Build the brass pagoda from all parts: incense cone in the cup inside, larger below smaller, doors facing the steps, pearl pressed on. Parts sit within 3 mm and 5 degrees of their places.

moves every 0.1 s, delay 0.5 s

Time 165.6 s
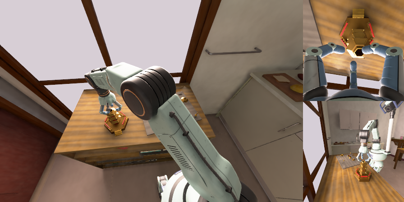C550 R440635343500600500401500512045t500469632i527515632m474515632e500541289 E494550

R551515510500492499500
R551516510500491499500
R550516510500491500500
R551518510500492500500
R551519510500492499500
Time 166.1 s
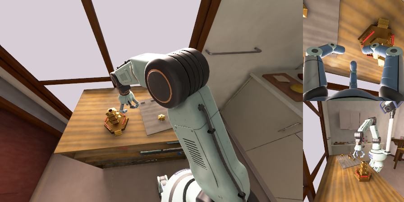C550 R465638348500600500400500499045t500469632i527515632m474515632e511533290 E494550

R552519510500491499500
R551519510500491500500
R551518510501492500500
R552518510501492499500
R550517509500492499500
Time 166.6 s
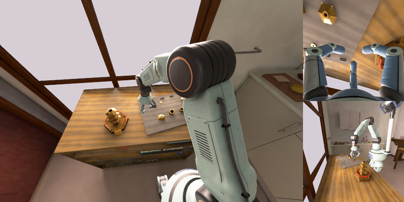C550 R493648353499600500402499483045t500469632i527515632m474515632e523530293 E494550

R550517510500492499500
R546516509500492500500
R538513507501494500500
R524511504501496499500
R513509503
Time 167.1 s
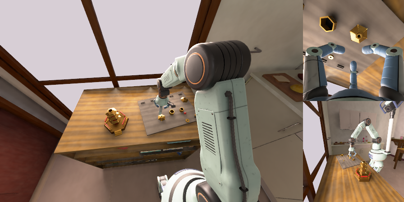C550 R523659359500600500406500465045t500469632i527515632m474515632e537533301 E494550

R504506502
R501504500500500500500
R500503500
R500502500
hold
